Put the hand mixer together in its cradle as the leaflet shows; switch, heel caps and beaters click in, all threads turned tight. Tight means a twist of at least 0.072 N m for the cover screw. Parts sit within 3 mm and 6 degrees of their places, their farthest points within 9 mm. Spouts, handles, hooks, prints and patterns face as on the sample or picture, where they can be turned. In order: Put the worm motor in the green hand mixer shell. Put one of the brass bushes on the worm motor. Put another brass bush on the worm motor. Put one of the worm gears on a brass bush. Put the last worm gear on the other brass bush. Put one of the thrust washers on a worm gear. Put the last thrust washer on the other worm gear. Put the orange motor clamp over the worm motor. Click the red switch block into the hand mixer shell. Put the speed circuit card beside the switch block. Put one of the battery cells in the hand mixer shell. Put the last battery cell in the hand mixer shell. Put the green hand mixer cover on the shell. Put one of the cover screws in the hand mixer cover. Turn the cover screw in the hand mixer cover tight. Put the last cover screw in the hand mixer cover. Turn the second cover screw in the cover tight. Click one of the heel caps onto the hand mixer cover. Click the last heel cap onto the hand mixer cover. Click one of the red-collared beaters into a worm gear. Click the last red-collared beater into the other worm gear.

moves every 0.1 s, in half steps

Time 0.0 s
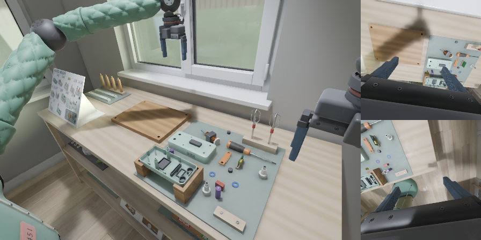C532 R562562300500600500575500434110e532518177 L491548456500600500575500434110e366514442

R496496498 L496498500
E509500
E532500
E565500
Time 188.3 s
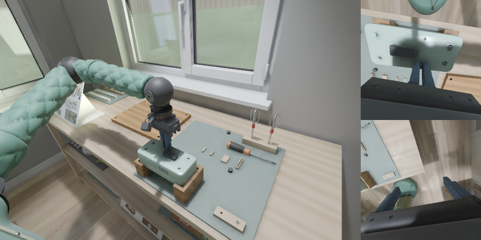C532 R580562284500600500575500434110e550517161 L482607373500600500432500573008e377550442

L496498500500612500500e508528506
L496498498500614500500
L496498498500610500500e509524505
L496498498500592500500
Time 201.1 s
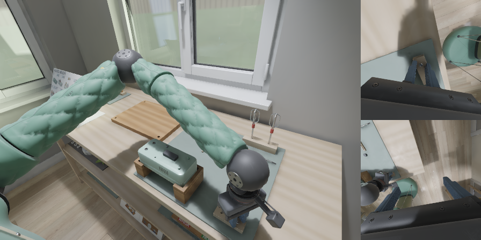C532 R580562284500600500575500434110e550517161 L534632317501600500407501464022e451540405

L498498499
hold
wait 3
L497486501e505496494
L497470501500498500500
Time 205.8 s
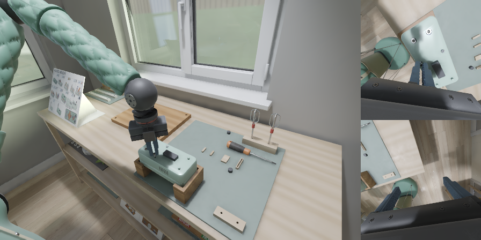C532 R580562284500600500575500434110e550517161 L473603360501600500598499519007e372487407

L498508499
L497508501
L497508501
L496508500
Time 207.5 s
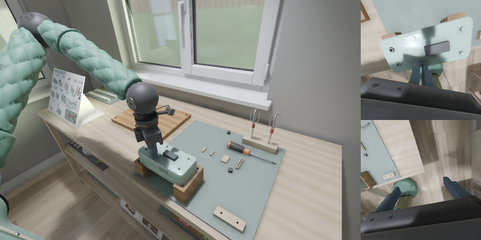C532 R580562284500600500575500434110e550517161 L472606360500600499534499406007e372510425

L497498501500622500500
L497498501500620500500e511554530
L497498501500620500500
L497498501500620500500e512548524
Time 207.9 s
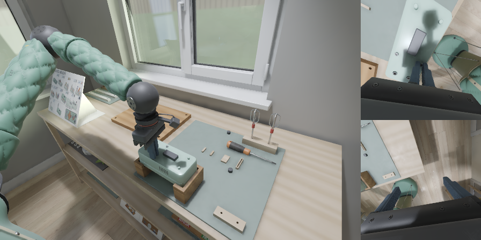C532 R580562284500600500575500434110e550517161 L472606360499600499459499409007e373521431

L497498501498618499500e510546521
L500498500498620499500
L500498500501620498500e511548522
L498498499501620498500e514542516
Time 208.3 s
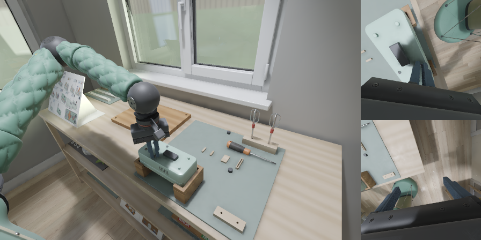C532 R580562284500600500575500434110e550517161 L473606360499600499402499482007e374530435

L498498499501618498500
L498498499500620500500e512544517
L498498499498618499500e512540513
L498498499498620499500
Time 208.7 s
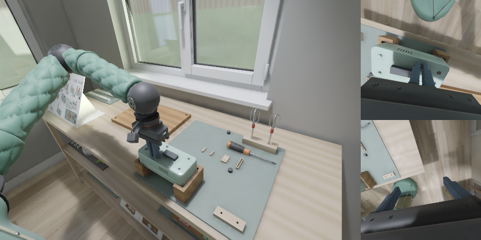C532 R580562284500600500575500434110e550517161 L473606360499600500422499563007e375538438

L498498499499618497500e510540512
L498498499501616498500
L498498499501612498500e512536508
L498498499500598500500
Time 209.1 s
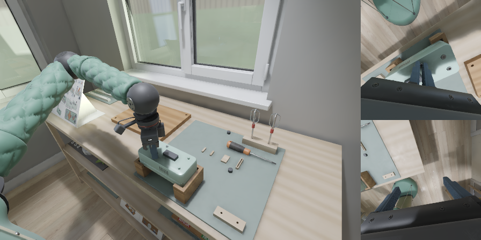C532 R580562284500600500575500434110e550517161 L473606360500600501494499600007e377545441

L498498499500576500500e508524506
L498498499500544500500
hold
hold
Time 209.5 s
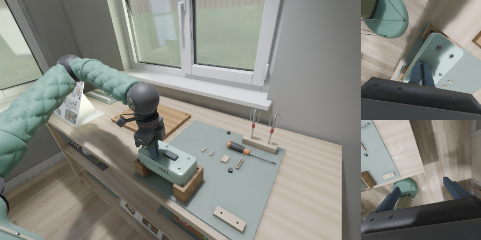C532 R580562284500600500575500434110e550517161 L473606360500600501531500595007e377548441

hold
L498498499498474499510
L497498501498444499507e499490497
L497498501500414500500
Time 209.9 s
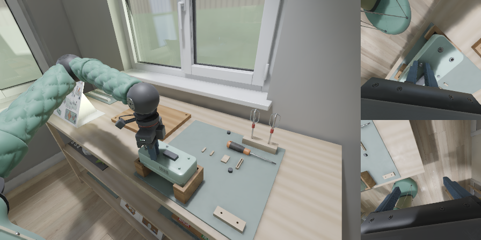C532 R580562284500600500575500434110e550517161 L473606360500600500513500599017e377547441

L497498501500396500500e500472491
L497498501500390500500
L496498500500386500500e496470491
L496498500500386500500
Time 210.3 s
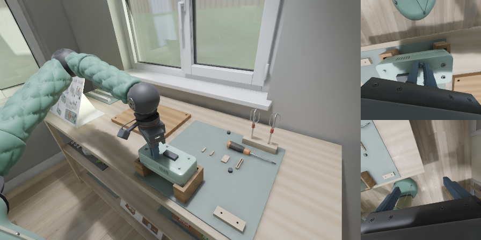C532 R580562284500600500575500434110e550517161 L473606360500600500439500579014e375540439

L496498500500386500500e496468491
L497498501500384500500
L498496499500384500500e500464487
L496498498500388500500
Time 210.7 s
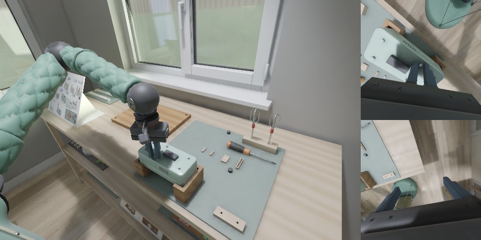C532 R580562284500600500575500434110e550517161 L473606361500600500402500518014e374533437

L496496498500388500500e498464486
L496498498498384499500e499462484
L497498501500382500500
L497498501500380500500e503460481
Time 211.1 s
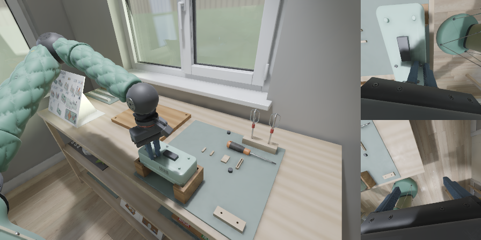C532 R580562284500600500575500434110e550517161 L473606360500600499426500432014e373524433

L498498499500380500500
L496496498500382500500e504456475
L498498499500382500500e505454473
L498498499500380500500e506452471
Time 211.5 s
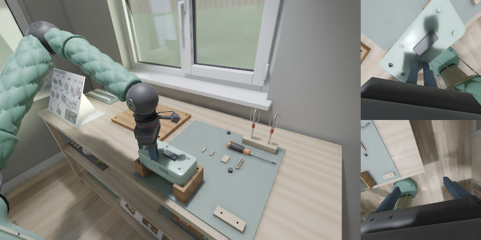C532 R580562284500600500575500434110e550517161 L473606360501600500504500400014e372514428

L497498501498380499500e506452470
L497496501498380499500
L497496501499380502500e509448464
L498498499499380502500
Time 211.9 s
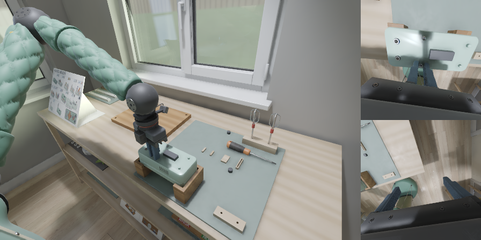C532 R580562284500600500575500434110e550517161 L473607360500600499579499438014e372503421

L498498499500378500500e513442453
L496498500500382500500e512440450
L496496500500382500500
L497496501500392500500e517446448
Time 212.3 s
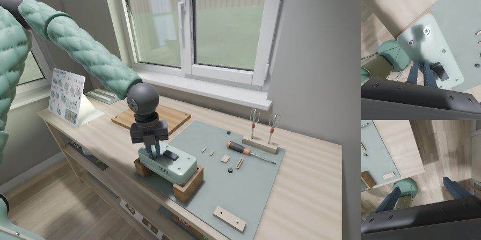C532 R580562284500600500575500434110e550517161 L473606360500600500598500521014e373490410

L498498499500414500500
L498498499500442500500
L497498501500474500500
hold
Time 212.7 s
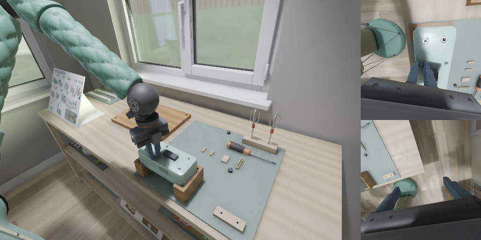C532 R580562284500600500575500434110e550517161 L473606360500600500579500561014e375483403

hold
L496498498
hold
hold
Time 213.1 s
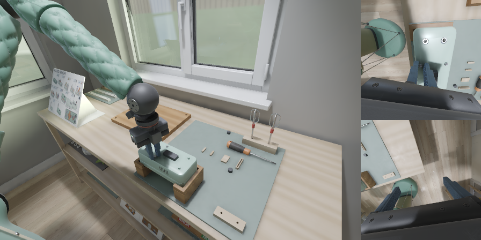C532 R580562284500600500575500434110e550517161 L473607360500600500579500561014e375483403

L496498498
L496498498
hold
hold
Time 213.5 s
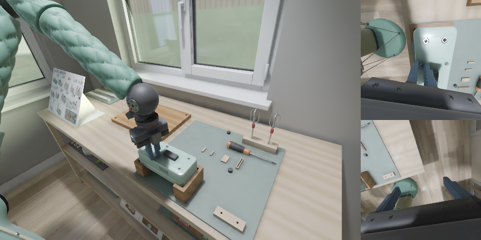C532 R580562284500600500575500434110e550517161 L473607360500600500579500561014e375483403

L498498499500526500486e508516515
L498498499500556500500
L496498500501586498500e501552552
L496498500500606500500
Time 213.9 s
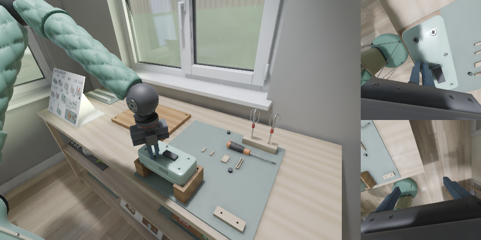C532 R580562284500600500575500434110e550517161 L473606360500600500596500529008e374489408

L497498501500616500500e503568560
L497500501500618500500e504566554
L497500501500618500500
L497500501500618500500e508564547
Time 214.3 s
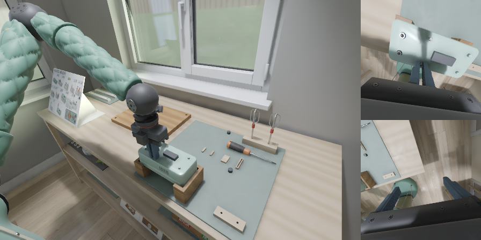C532 R580562284500600500575500434110e550517161 L472607360500600500579500438008e373502419

L498500499500620500500
L498500499500618500500e510556537
L498500499500618500500
L498500499500620500500e509552531
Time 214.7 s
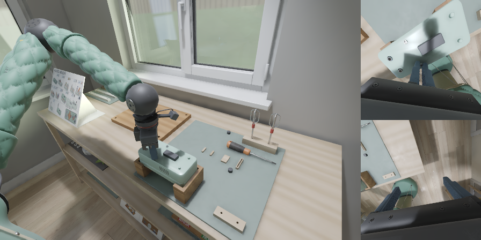C532 R580562284500600500575500434110e550517161 L472607360500600500505500400008e373513427

L498500499500620500500
L498500499500620500500e510550525
L498500499500620500500
L499500497500620500500e511548523
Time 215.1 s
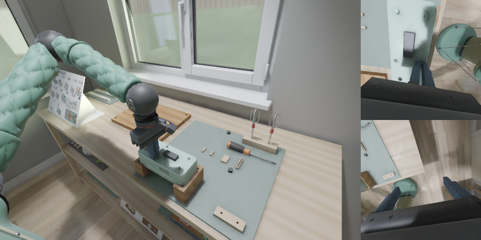C532 R580562284500600500575500434110e550517161 L473607360500600500427500432008e373523433

L499500497500616500500e511544522
L498500499500616500500e511542519
L496500498500620500500
L496500498500618500500e509546518
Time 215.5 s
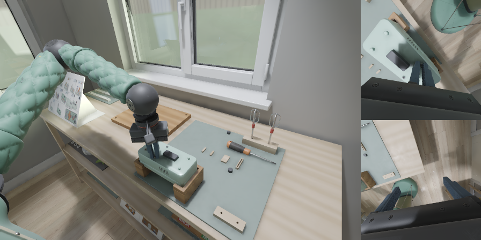C532 R580562284500600500575500434110e550517161 L473607360500600500400500500008e374532436

L496500498500616500500e508540515
L496500498500614500500
L496500498500612500500e512540513
L496500498500612500500
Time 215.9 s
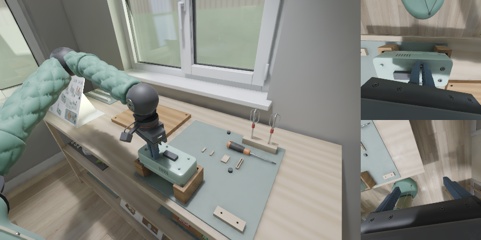C532 R580562284500600500575500434110e550517161 L473607360501600500433500574008e375540439

L496500498500612500500e511536510
L496500498500612500500
L496500498500600500500e509532509
L496500500500582500500
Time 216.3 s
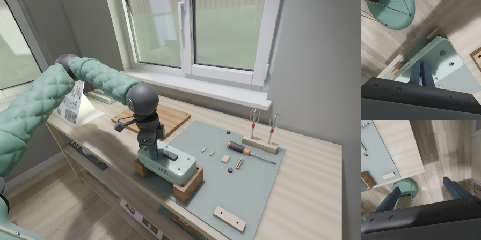C532 R580562284500600500575500434110e550517161 L473607360501600499512500599008e376547441

L496500500500550500500
L496500500500520500500
hold
hold
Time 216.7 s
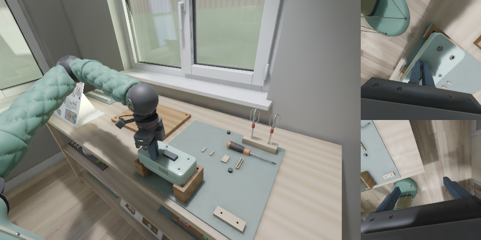C532 R580562284500600500575500434110e550517161 L473607360501600499527500596008e376549442

L496498500500472500510
L498498499500444500506e505484496
L498498499499416502500
L498498499499398502500e502470492
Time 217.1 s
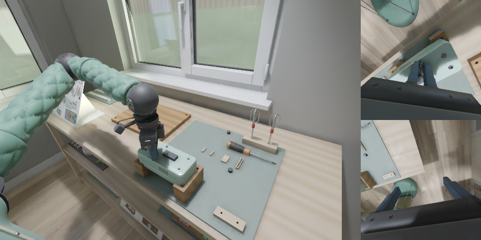C532 R580562284500600500575500434110e550517161 L473607360501600499492501600014e376546441

L497498501500388500500
L496496500500388500500e499466488
L496496500500386500500
L496498500500388500500e503464486
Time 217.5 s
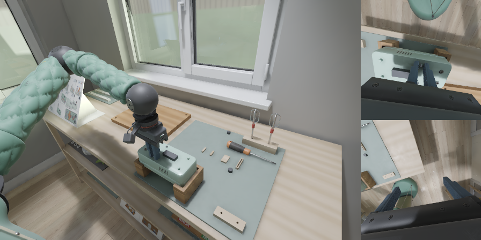C532 R580562284500600500575500434110e550517161 L473607360501600500416501554014e375538439

L496500500499384502500
L497496501499384502500e503464486
L497496501500382500500
L496496500502382501500e501462485
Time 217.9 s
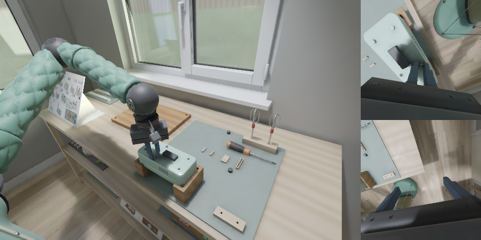C532 R580562284500600500575500434110e550517161 L473607360500600500404500472014e374530436

L496498498500382500500e502462483
L498498499500382500500e503460481
L498498499500382500500
L496496498500382500500e504458479
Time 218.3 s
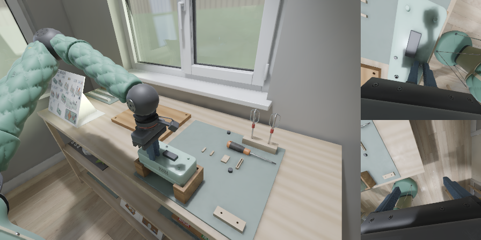C532 R580562284500600500575500434110e550517161 L473607360500600500449500414014e373521432

L496496498500382500500e504454475
L498496499500382500500e505454473
L497498501500384500500e505458473
L497498501500380500500e506452471
